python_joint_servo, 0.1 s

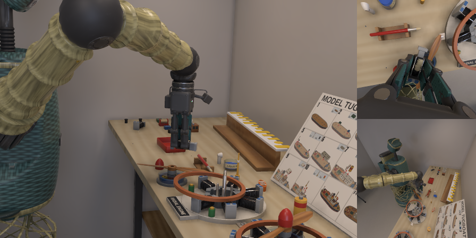R joints 145 50 47 127 -62 -75 -96, 555 -213 116, 0 -1 -100, -40 -92 1, 27. Torso joints 394. Camera 288 -1454 457, 20 96 -21, 98 -19 4
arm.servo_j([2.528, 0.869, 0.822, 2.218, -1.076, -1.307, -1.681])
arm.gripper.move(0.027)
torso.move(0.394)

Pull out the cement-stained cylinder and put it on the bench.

arm.servo_j([2.489, 0.748, 0.878, 2.206, -1.031, -1.236, -1.584])
arm.gripper.move(0.021)
